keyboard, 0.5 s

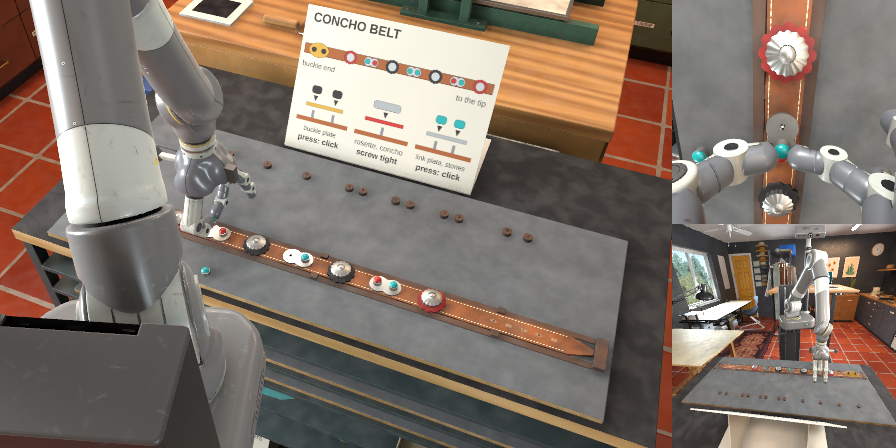R -225 907 869, 0 100 0, 37 0 93, 8, tips 0 -18 158, 30 95 176, 0 13 160, -30 97 176. Base. Camera 958, 0 73 69, 100 -1 0

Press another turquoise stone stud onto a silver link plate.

> a10 f14 w4 x8
